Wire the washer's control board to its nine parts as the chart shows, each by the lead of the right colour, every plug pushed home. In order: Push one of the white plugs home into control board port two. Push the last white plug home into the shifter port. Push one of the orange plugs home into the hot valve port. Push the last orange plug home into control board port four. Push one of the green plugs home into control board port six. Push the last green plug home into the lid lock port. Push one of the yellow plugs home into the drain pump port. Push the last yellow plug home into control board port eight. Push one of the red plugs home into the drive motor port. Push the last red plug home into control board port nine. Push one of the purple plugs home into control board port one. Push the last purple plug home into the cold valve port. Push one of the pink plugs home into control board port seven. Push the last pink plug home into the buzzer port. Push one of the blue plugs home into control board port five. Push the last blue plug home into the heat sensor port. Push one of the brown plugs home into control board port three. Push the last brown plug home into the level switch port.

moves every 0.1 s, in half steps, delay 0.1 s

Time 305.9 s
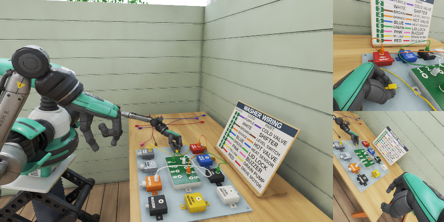C518 R465552354501600500584500555015t515526625i515568625m507544574r490540566l479539559e402573325 L516641499512570430401500484003t516468625i516443627m506457574r490460566l479461559e408603563

Lt501479493i504522491l501500497
L500498500m500500497r500500497
L500490500504500501500m500500497r500500497l501499498
L500472492510502502500t500482494i503518493m500500497r500500497l500500498
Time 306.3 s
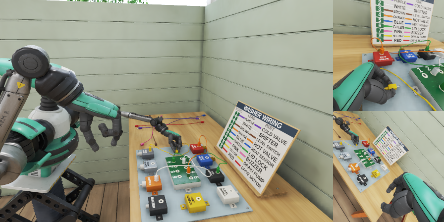C518 R465552354501600500584500555015t515526625i515568625m507544574r490540566l479539559e402573325 L516641499511571431401500484002t516467625i516444626m506456571r490460563l479460556e408603563

L500450480518504502500t500487497i502513496m500500497r500500497l500500498
L501428457528510504500t500489497i502511496m500500497r500500497l500500498
L500414439540516504500m500500497l500499498
L499400424546520505500t501487496i502514495m500500497r500499498l500499498
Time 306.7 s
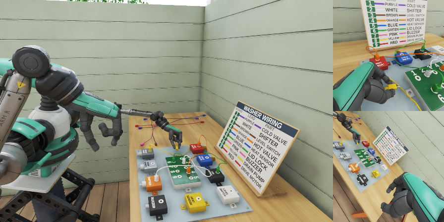C518 R465552354501600500584500555015t515526625i515568625m507544574r490540566l479539559e402573325 L515629492506583444400500490002t515467625i516443626m506456567r490460559l479460554e415599560

L498394420553522503500t501485496i502515495m500500497r500499498l500499498e581442443
L497396418553522501500t502483495i503517494
L496404411553522499500t501482494i503519493m500499498r500499498l500499499
L494428401554522497500t502481493i504520492l500499499
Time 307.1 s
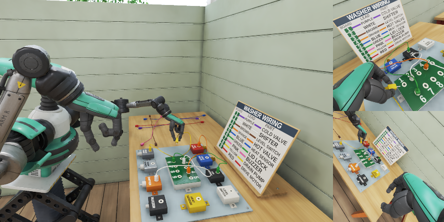C518 R465552354501600500584500555015t515526625i515568625m507544574r490540566l479539559e402573325 L515609477499597477400500505002t515467625i516444626m506456564r490459557l478459552e431587547

L492456388554524495500t502480493i504521491r499499499
L491492384555522493500t502483495i503519493r499498499e554452388
L491524386553522490500t503485495i497517493e544464386
L492552400551522488500t505483495i500518493
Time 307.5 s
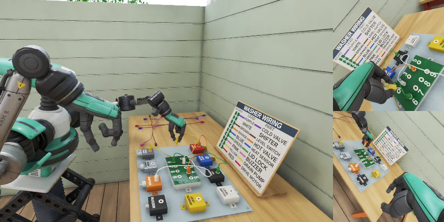C518 R465552354501600500584500555015t515526625i515568625m507544574r490540566l479539559e402573325 L513606456503599515402500521002t513466625i519444627m506455563r490457556l478458551e443577525

L492578421545520489500t506481494i501520492
L495582446535516489500t505479493
L496578469522510492500
L497558485511506494500i498521491
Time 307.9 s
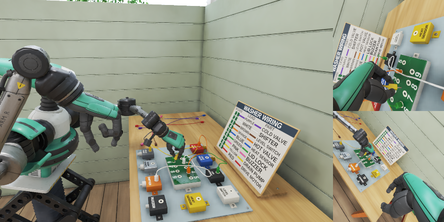C518 R465553354501600500584500555015t515526625i515568625m507544574r490540566l479539559e402573325 L512621444512591539405499532001t514466625i524444627m506455563r490457556l478458551e446580511

L497538495t505486496i495517493
L498520500t507491498i495512496
Li499512496
Lt504489497i502511497
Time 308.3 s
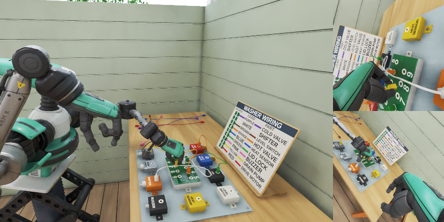C518 R465552354501600500584500555015t515526625i515568625m507544574r490540566l479539559e402573325 L512627444514591540406500533003t518468625i516444627m506455563r490457556l478458551e446583510

Lt500488496r500500501
hold
hold
Lt499490497i502513495
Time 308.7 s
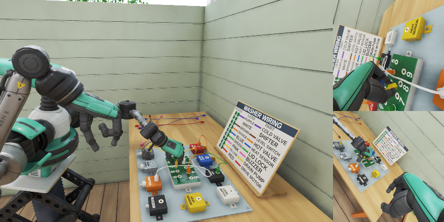C518 R465552354501600500584500555015t515526625i515568625m507544574r490540566l479539559e402573325 L512627444514591540406500533002t518466625i516443627m506455563r490457557l478458551e446583510

hold
L504500501501500504500
L508502500504504511500
L509504498503504513500
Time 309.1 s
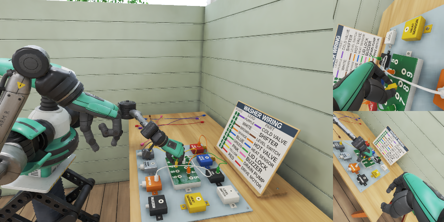C518 R465552354501600500584500555015t515526625i515568625m507544574r490540566l479539559e402573325 L513627444511591541406497533003t517467625i516444626m506455563r490457557l478458551e446583509

L506506499e500494490
L505508503t499489497i502511496
L505506505
L503508505
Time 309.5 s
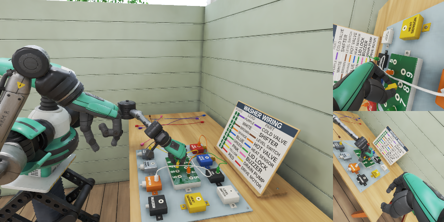C518 R465552354501600500584500555015t515526625i515568625m507544574r490540566l479539559e402573325 L514629444508591541406493534003t517467625i516443626m506455563r490457557l478458551e446582508

L502506502
L498504498
L495500493
L494500489t500488497i502513496
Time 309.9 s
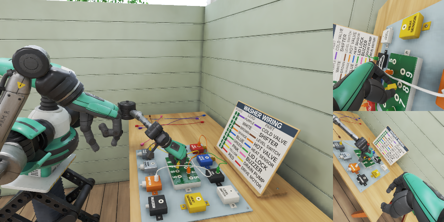C518 R465552354501600500584500555015t515526625i515568625m507544574r490540566l479539559e402573325 L514629444509591541406493534003t515467625i516443626m506455563r490457557l478458551e446583508

L495500487t500486496i502514495
L498500489t501489497i502512496
Lt501488497i502513496
Lt501489497i502512496
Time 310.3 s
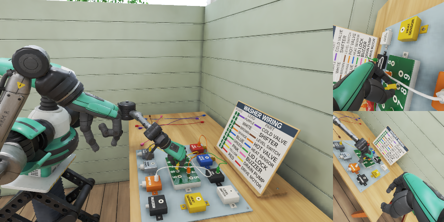C518 R465552354501600500584500555015t515526625i515568625m507544574r490540566l479539559e402573325 L514629442509591541406493534003t514467625i516443626m506455563r490457557l478458551e446583506

hold
hold
L500496500
L500492500
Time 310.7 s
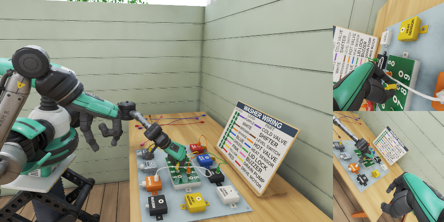C518 R465552354501600500584500555015t515526625i515568625m507544574r490540566l479539559e402573325 L513629442509591541406493534003t514467625i516443626m506455563r490457557l478458551e446583506

L502486502
L501482504
L503482507
L503486507
